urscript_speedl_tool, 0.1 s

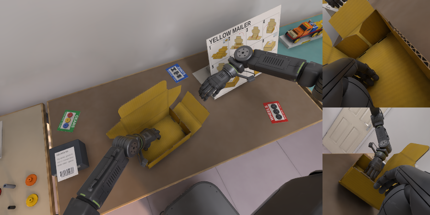R 189 670 399, -30 92 -26, -77 -40 -49, 54, tips 12 6 105, 17 73 105, 3 73 105, -11 73 102, -23 75 92. L -61 779 230, 1 100 0, -68 0 -73, 57, tips 12 -4 104, 18 -75 106, 4 -72 105, -11 -74 102, -23 -76 91. Base. Camera 793, -2 89 46, 100 3 0

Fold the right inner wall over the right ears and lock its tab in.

speedl(in_tool([0.000, 0.000, 0.000, 0.00, 0.00, 0.00]), a=5) # right
rq_move(83) # right
set_thumb([0.000, 0.000, 0.000]) # right
set_index([0.000, 0.000, 0.000]) # right
set_middle([0.000, 0.000, 0.000]) # right
set_ring([0.000, 0.000, 0.000]) # right
set_little([0.000, 0.000, 0.000]) # right
speedl(in_tool([0.000, 0.000, 0.000, 0.00, 0.00, 0.00]), a=5) # left
rq_move(77) # left
set_thumb([0.000, 0.000, 0.000]) # left
set_index([0.000, 0.000, 0.000]) # left
set_middle([0.000, 0.000, 0.000]) # left
set_ring([0.000, 0.000, 0.000]) # left
set_little([0.000, 0.000, 0.000]) # left
set_base([0.000, 0.000, 0.00])
